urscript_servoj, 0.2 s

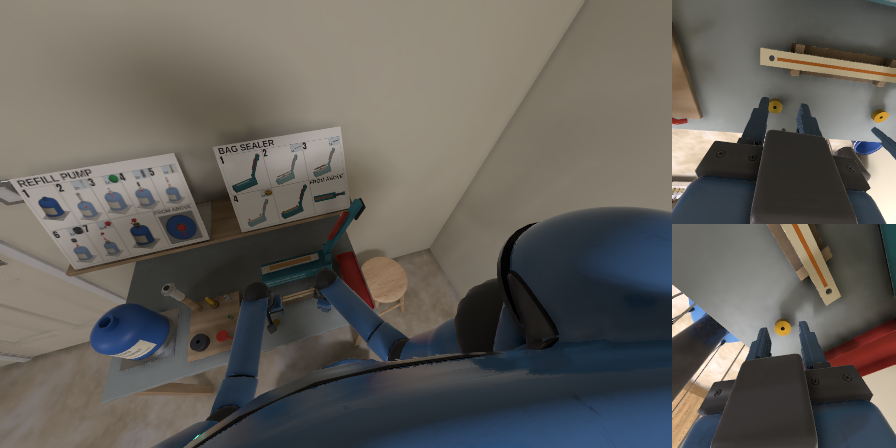R joints -20 -3 85 1 -81 -39, 387 -96 45, 0 2 -100, 86 -51 -1, 42. L joints -17 0 84 2 -83 10, 418 100 62, 2 -5 -100, -12 -99 5, 42. Torso joints 830. Base. Camera 98 -25 968, 56 -21 -80, -35 -94 0
servoj([-0.3568, -0.0511, 1.4779, 0.0202, -1.4152, -0.6810]) # right
rq_move(142) # right
servoj([-0.3027, 0.0027, 1.4726, 0.0425, -1.4442, 0.1774]) # left
rq_move(142) # left
set_torso([0.830])
set_base([0.000, 0.000, 0.0000])

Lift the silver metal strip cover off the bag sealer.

servoj([-0.2954, -0.0402, 1.5497, 0.0912, -1.4628, -0.8184]) # right
rq_move(152) # right
servoj([-0.2936, 0.0788, 1.4730, 0.1077, -1.4696, -0.2446]) # left
rq_move(131) # left
set_base([0.000, 0.000, -0.0003])
